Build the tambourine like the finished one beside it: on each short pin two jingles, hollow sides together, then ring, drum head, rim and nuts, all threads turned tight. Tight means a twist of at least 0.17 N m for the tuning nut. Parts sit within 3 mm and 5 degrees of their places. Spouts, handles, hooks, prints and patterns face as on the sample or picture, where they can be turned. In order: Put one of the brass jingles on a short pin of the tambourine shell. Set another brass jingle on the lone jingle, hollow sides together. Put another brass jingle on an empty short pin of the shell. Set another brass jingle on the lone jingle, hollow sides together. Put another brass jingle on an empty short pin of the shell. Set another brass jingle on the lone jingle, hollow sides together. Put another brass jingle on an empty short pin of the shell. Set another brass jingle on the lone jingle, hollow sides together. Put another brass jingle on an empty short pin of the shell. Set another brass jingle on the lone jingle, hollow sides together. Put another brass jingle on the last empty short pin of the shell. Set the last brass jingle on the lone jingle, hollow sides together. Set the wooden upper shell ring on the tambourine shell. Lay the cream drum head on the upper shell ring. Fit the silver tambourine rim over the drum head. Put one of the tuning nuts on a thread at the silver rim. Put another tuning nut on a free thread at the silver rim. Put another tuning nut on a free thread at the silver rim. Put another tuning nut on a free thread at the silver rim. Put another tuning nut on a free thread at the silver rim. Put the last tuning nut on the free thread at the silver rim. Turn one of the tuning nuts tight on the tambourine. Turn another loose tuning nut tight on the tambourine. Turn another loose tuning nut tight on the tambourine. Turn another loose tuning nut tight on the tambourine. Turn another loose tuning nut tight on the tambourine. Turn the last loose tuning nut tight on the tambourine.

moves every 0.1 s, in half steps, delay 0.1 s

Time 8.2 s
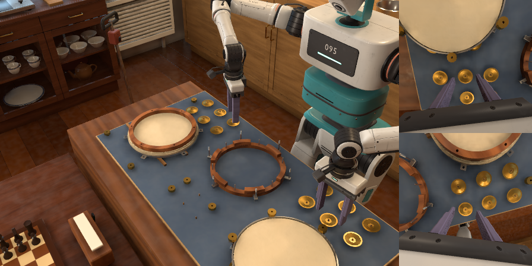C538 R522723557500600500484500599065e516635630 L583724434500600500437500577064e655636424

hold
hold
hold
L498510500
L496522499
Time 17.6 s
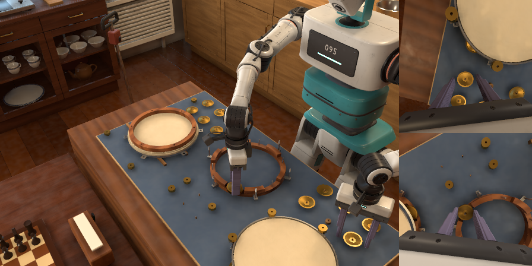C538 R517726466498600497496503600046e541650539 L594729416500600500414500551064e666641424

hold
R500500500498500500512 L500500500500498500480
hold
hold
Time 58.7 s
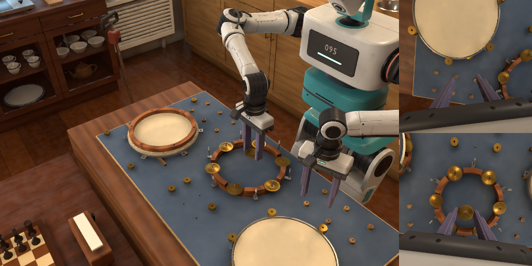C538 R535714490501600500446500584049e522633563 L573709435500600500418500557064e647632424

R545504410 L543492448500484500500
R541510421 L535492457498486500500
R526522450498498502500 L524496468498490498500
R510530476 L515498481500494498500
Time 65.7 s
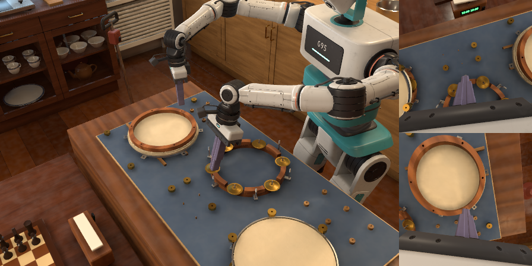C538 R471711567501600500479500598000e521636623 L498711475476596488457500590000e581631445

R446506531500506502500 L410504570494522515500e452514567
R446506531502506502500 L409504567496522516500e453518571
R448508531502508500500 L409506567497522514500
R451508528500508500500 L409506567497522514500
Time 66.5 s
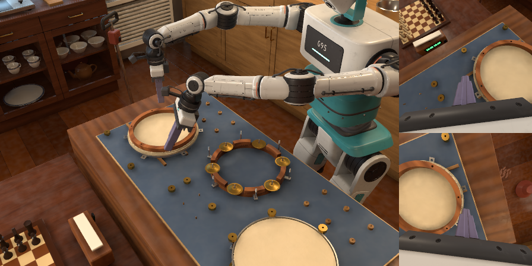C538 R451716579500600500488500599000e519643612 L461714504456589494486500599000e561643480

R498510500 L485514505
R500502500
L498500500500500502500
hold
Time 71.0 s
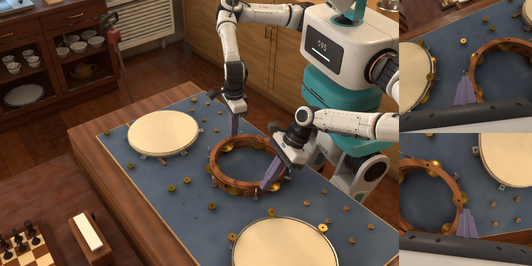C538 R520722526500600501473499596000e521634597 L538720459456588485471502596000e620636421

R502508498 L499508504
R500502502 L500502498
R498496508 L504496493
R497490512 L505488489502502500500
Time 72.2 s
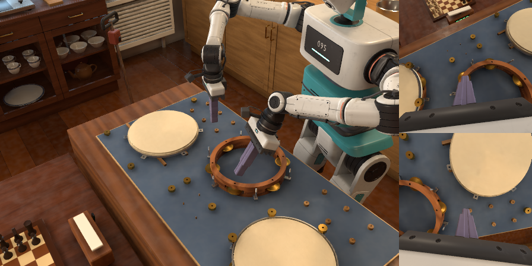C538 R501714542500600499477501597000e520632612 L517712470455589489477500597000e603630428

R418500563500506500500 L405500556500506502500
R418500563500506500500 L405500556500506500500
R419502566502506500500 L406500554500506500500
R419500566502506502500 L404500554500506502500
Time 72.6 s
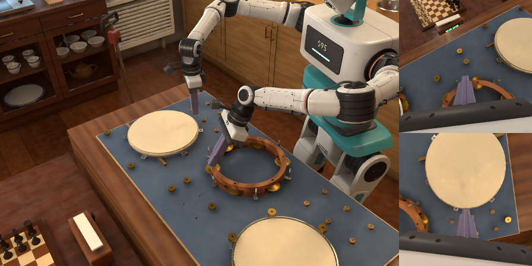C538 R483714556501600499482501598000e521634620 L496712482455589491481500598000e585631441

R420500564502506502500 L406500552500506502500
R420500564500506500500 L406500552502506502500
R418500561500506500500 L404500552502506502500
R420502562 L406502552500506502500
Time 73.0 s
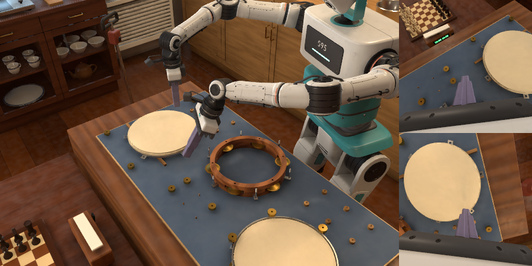C538 R466714570501600499486501599000e520638621 L476713494454589493485500599000e571636457

R433510552502504502500 L418510545
R445522543502504502500 L430518537500504502500
R461530528502504502500 L451526524
R480536514 L475538509
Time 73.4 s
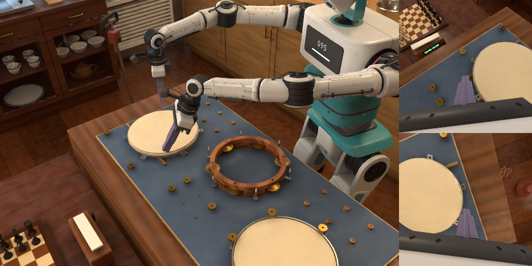C538 R452717580501600500489501599000e519643615 L459715504454589495488499599000e561646480

R493528505 L492530500
L497514497
hold
hold
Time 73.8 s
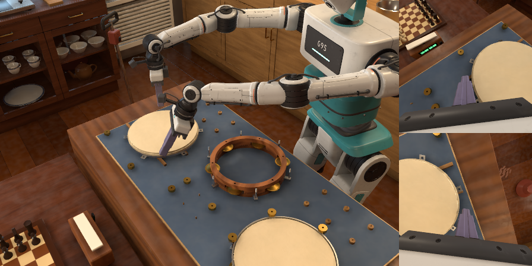C538 R450722581500600500490500599000e519647612 L457720504454588495488500599000e560651486

R500500500
hold
hold
R501516496 L500516502
R501530494 L499530504500502500500
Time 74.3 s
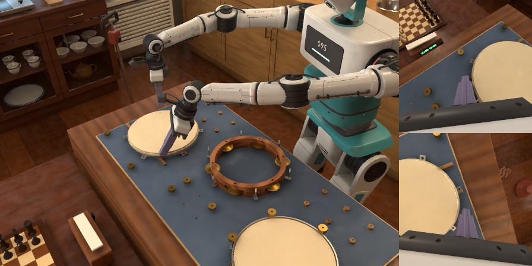C538 R450722581500600500490500599000e519647612 L457720504453588495488500599000e560651486

R503526488500498500500 L500526508
R501512486 L499512512
R501502486 L499502514
R502498490 L500498510
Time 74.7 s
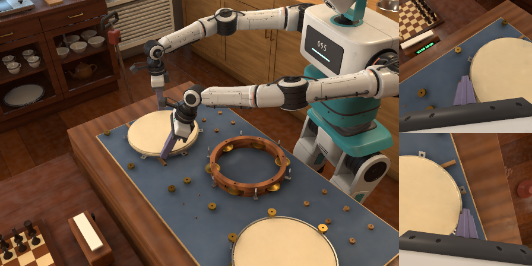C538 R451727579500600500489500599000e519649611 L457725506453588495489500599000e560653488

R502488492 L499488506
R502474492 L501474506
R504454491 L505454505
R511442486 L512444501
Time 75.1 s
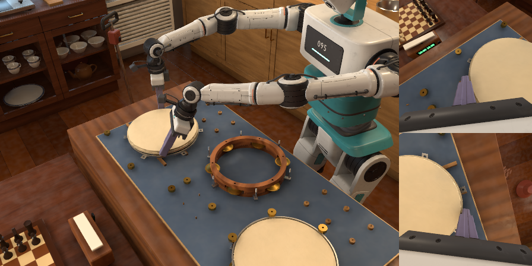C538 R451723578500600501489499599000e519648610 L457721506454588494489501599000e560652489

R529452472498498500500 L534454487502498500500
R548472460498496500500e505464532 L555472474
R563486449498496500500 L572486463502498500500
R571492442498496500500 L582494457502496500500e541454403
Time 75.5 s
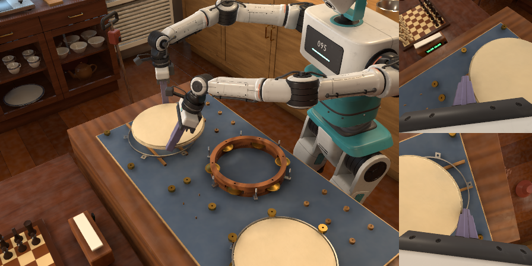C538 R458715573499600501487499599000e519641615 L465713501453588493487501599000e562643475

R573496441498494498500 L586498456502496498500
R573498439497494497500 L586500454502496498500
R573500439496494499500 L586500454502496498500
R575498439496494499500 L586500454502496498500
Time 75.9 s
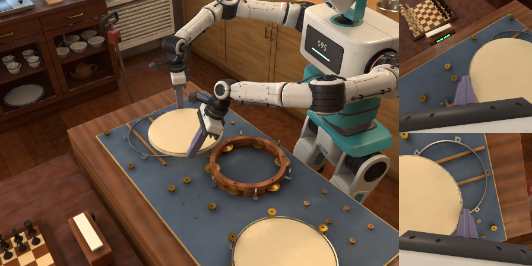C538 R473715562500600501483499599000e520636619 L484713490453588491483501599000e572634455

R575496439498494500500 L586498454502496498500
R575498439 L586500454502496498500
R575498439497496497500 L584500454502496498500
R573498439497494497500e500486471 L584500454502496498500
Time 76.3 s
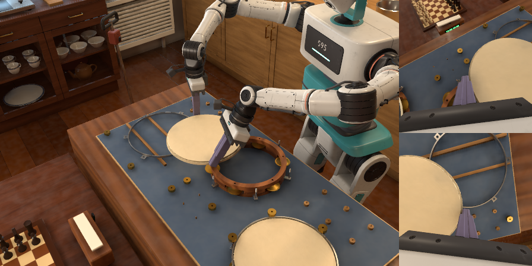C538 R489715550499600501480498598000e520634617 L502713479454588490479501598000e585631440

R573498439498494500500 L584498454500496500500e575492450
R575498439498494500500 L586498454500496500500e578494454
R575498439496494499500 L586498454502494498500
R573498439496494499500 L584500456
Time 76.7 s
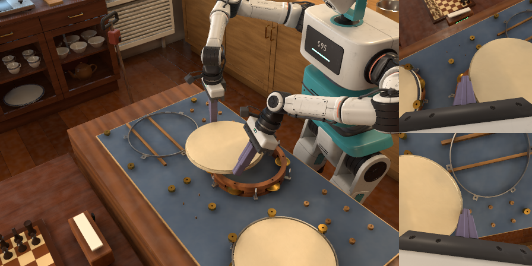C538 R505715539499600501476499597000e521632611 L520713468454588487476501597000e602630429

R568498446 L575500460502496498500
R558498452498496498500 L563500465
R541502464 L546504478502498500500
R526510477496498499500 L527510490
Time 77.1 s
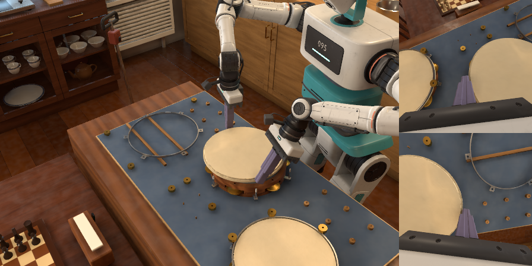C538 R517715529500600502472498596000e521630602 L535713459455588486472501596000e620633422

R513508487 L513510499
R506504491
hold
hold
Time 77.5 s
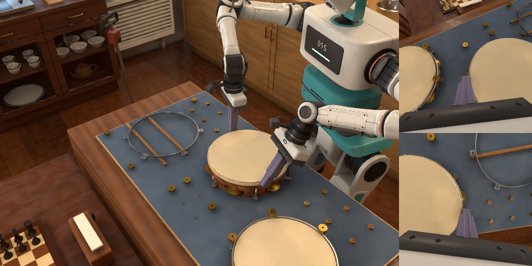C538 R520716527499600501472499596000e521631600 L538715457455588486472501596000e624635420

hold
R501506494 L499506506
R503514497 L498514508
R503516497 L498518508
R501514494 L499516506
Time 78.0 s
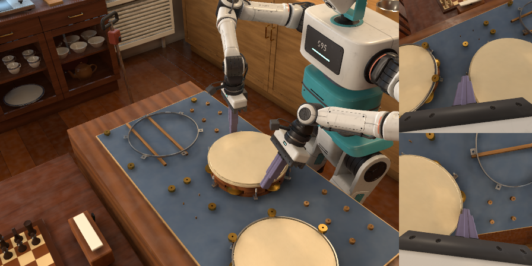C538 R520718527500600501472499596000e521632600 L538717458455588486472501596000e624636420

R501510494 L499512506
R501508494 L501510506
R501510494 L501510506
R501512496 L499512506
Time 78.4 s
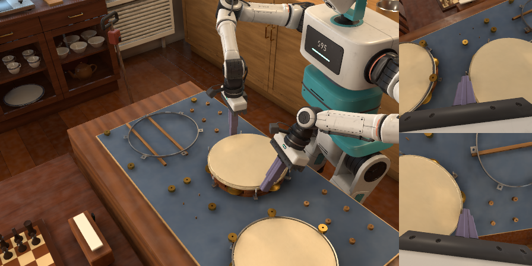C538 R520721527500600501472499596000e521633599 L538719457455588486472501596000e623637420

R500508500 L500508502
R499502506 L503502497
R498496510 L504498491
R495490511 L503490488500500500500e517508496
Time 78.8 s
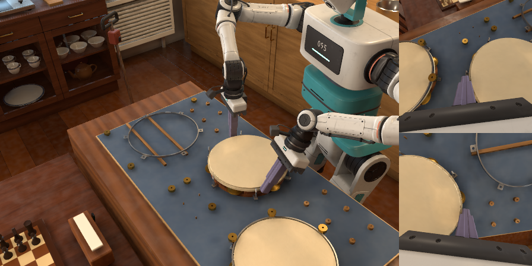C538 R520722528500600500472500596000e520634600 L538721457454588487472500596000e623638420

R491468510 L497468495
R482450514e505472515 L488450508
R454460531499500504500 L458460529500498498500
R423486550498498508500 L427484551
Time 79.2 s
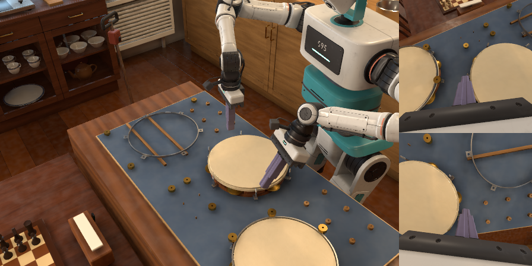C538 R517715531499600499472500596000e521631604 L536713457454588487472500596000e625637420

R404500560498498510500 L410498561501498496500
R404502560498498510500 L410500563
R407500559498498510500 L412498562
R409500559498498510500 L412500562500498500500
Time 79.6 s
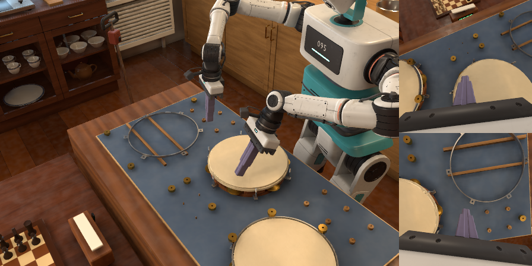C538 R497714543493600497470500595000e521631615 L517712470457589487471500596000e602632428

R406500561498500510500e504504536 L412500562500498498500
R406500561498500510500 L412500562
R407498559498498510500 L412498560502498498500
R407500559498498510500 L412500560
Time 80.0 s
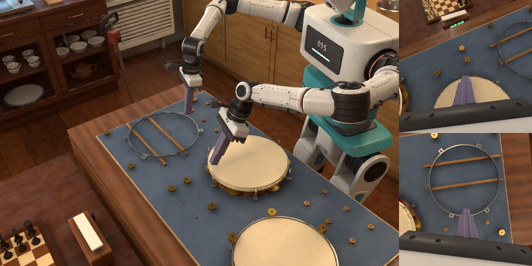C538 R476714556486599495469500595000e521633623 L498713484459590486469501595000e583633443

R405502558497498512500 L410500561500500500500
R407500559497498512500 L410500561500500500500
R407498559498498510500 L410498560500498500500
R409502555496498509500 L415504557500498500500
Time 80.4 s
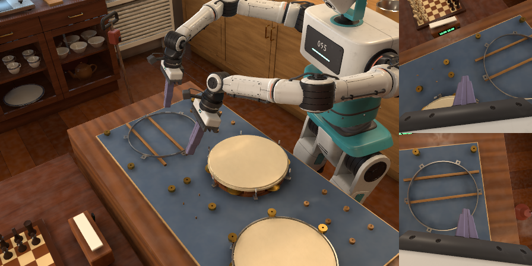C538 R456714569479598493468500595000e522637627 L479712497461591487468500595000e568637462

R426522547498500510500 L434524544
R442538536498500508500 L455544527500500500500
R469544518 L475550509
R489540504 L492542500
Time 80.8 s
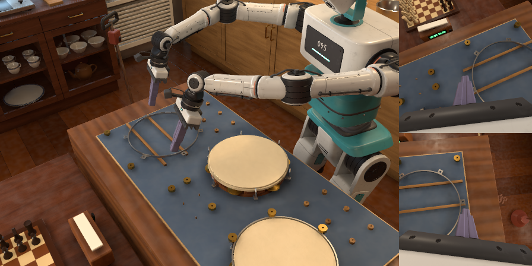C538 R441719579475596491467501594000e520643626 L466719506463592487467500595000e560646483

R500524500 L498524498
R502508500
L500500498500500502500
L498500498
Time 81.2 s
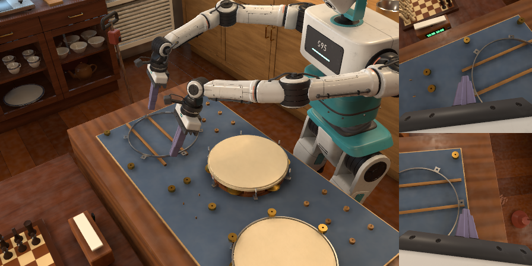C538 R440724579474596491467500594000e520646625 L466723506462591487467500595000e560650486

hold
hold
hold
R501512496 L499514504
R502524490 L496526507
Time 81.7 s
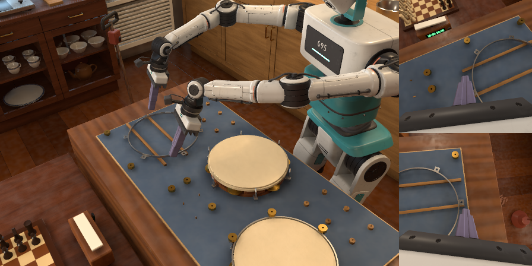C538 R440724579474596491467500594000e520646625 L466723506461591486467500595000e560650485

R503520488 L495520511
R503508488 L495506511
R505500489 L498500510
R505498489 L498498510
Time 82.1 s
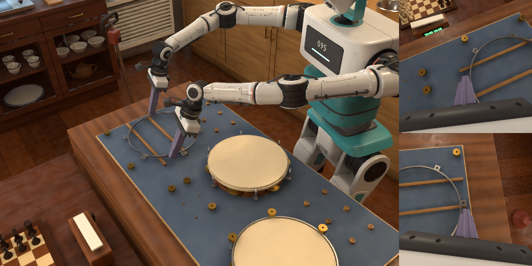C538 R441727577474596491467500595000e520648623 L465727507461591486467500595000e560652489

R502488492 L496488507
R502472492 L498474508
R504450493e502468502 L500452508
R509438488e505464507 L503438503
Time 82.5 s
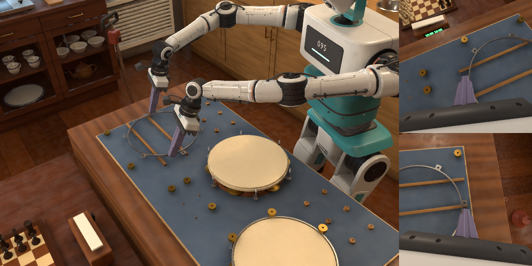C538 R441725576474596492467499595000e520646623 L464725508462591485467501594000e559651490

R532442477498504500500e508464518 L517444489504506501500
R557458466498508500500e510466527 L532458477504510499500
R576476456498512500500e511466525 L545476463502512500500
R585490452498514500500 L553490459502514500500
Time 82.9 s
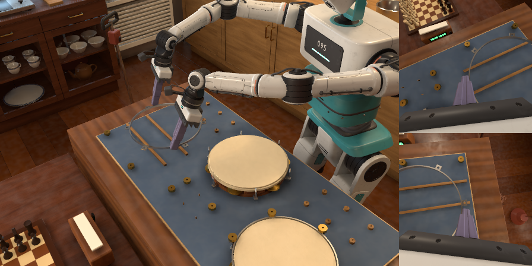C538 R447715573473596493471499596000e521639627 L468714504461591487470501595000e561643480

R592498449498514500500 L554498459504516499500
R592498449496512499500 L553498457504516499500e542480415
R592496447497512497500 L554498459502516500500
R592496447498514498500 L554496459502516500500
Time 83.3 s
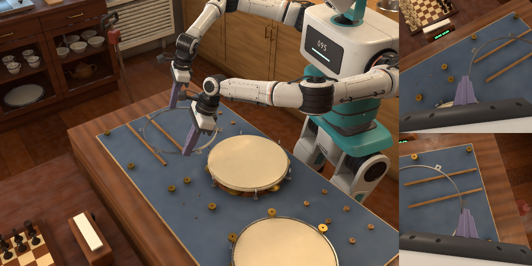C538 R466714564472596496481499598000e523633630 L479713493460591491480501598000e569638460

R592498447498514500500 L554498459502516498500
R590498447496514499500 L554498459502516498500
R590496447496514499500 L554498461502516498500
R590496447496514499500e498478456 L554498461504514501500
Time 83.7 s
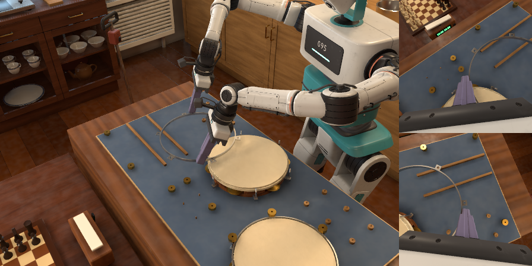C538 R485714555472596499492498600000e523630626 L491713483460591495491501600000e579636445

R591496445496512499500 L556498462504514501500
R591498443496512499500 L556498462502516498500
R591498445498514500500 L554498461502516498500
R591496445498514500500 L554498463502516500500
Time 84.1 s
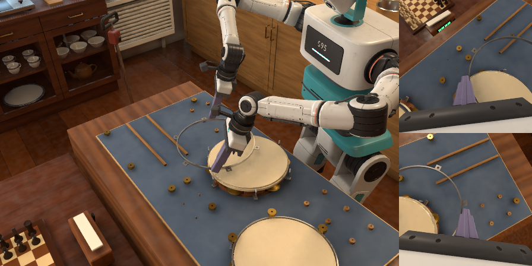C538 R504714545472596502502499600000e522626616 L503713473459591499501501600000e592637433

R591496443496514499500 L556498463502516500500
R589498444496514499500 L556498463502516498500
R581498449496512499500 L550498468502514498500e562500473
R570498454496510499500 L543500475502512498500
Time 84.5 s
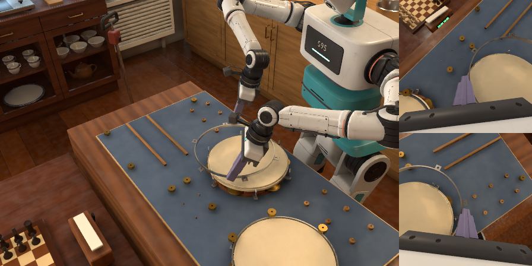C538 R523714535472596505513498599000e523624600 L514713463459591504512501599000e607638425

R549504466496508499500 L530504484502508498500
R526508475 L520510494502506498500
R511506486 L510508502
hold
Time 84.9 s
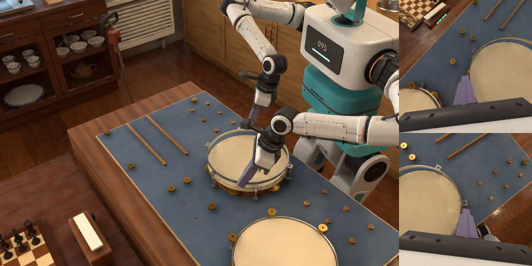C538 R534715529473596507518498598000e525625590 L521714458460591506518501598000e615639422

hold
hold
hold
R497502493 L502506509
R497508493 L502510509
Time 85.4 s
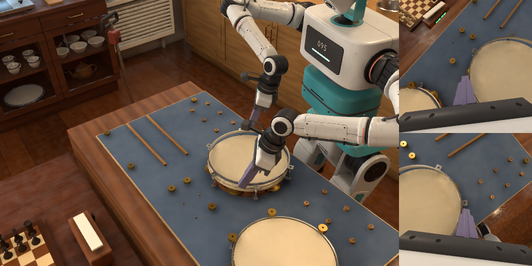C538 R535715529473596506518499598000e525625589 L521714458460592506518501598000e615639422

R497512493 L500512508
R497510493e501500496 L500512508
R497512493 L502514509
R499512494 L503514507
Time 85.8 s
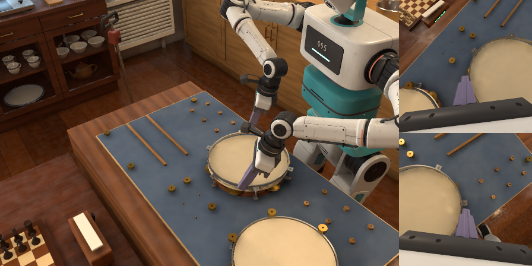C538 R534718529473596506518499598000e525626589 L521717458460592506518501598000e614640422

R500508498 L502510502
R502500502 L500502498
R500496508 L500496492502500500500
R501490513 L499490487
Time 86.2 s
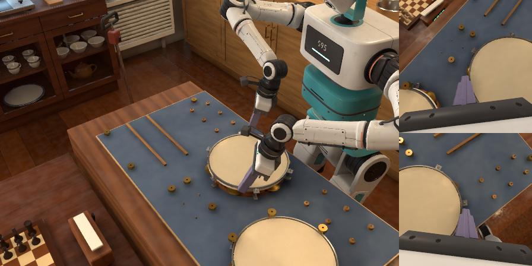C538 R535719529473596505518500598000e525626589 L521719458460592507519500598000e614641422

R502472509 L498472491
R502454502500500500540 L498454498500500500540
R500448500500500500540 L500450500500500500540
R500456500500500500540 L500458500500500500540
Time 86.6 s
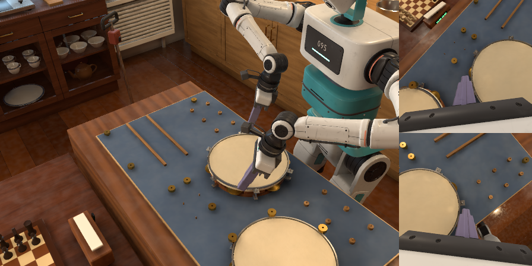C538 R535714531473596505518500598000e525623592 L521713456460591507518500598000e616639422

R500476500500502500538 L500476500500500500540
L500492500500500500532
L500500500
hold
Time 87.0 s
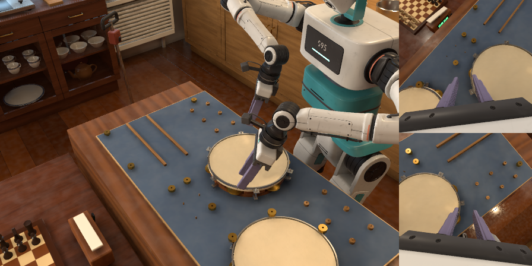C538 R535708531473596505519500598044e526620594 L521707456460591507518500598044e617638422

hold
B500500504
B500500515
B500500531
R500498498 L502500498 B500500547
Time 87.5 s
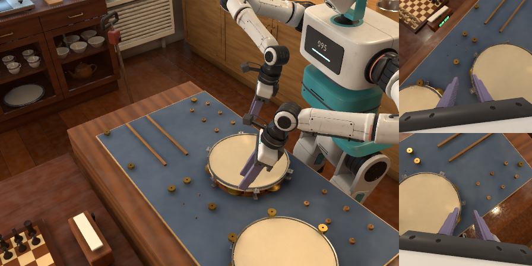C538 R535708529473596504517500599044e525620592 L523707454460591507517500599044e619638421

R501498496 L503500497 B500500559
R501500496500498500500 B500500566
B500500569
B500500568
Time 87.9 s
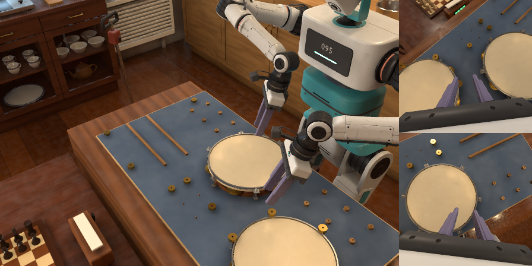C538 R541708513472596500500500600044e521620574 L541707438459591500500500600044e642638422

B500500562
B500500552
B500500540
R498500502 B500500524
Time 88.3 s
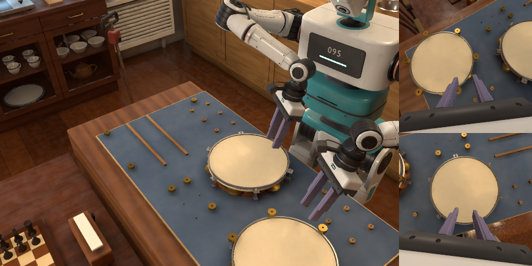C538 R551708498473596495481500598044e520620553 L565707423460591492481500598044e667638427

L498500502
R497500503
L498500502
hold
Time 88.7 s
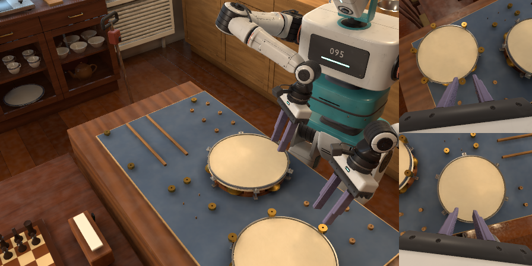C538 R553708495473596493477500597044e520620549 L571707421460591491477500597044e672638429

hold
R473502494500498500500
R442502485500496500500
R419504479500494500500
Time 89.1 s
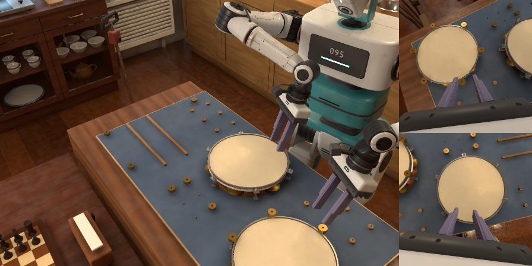C538 R551708495473596493476500597044e519621550 L571707421460591491477500597044e672638428

R407504475500492500500
R401504473500492500500
R400502473500492500500
R397504474500492502500
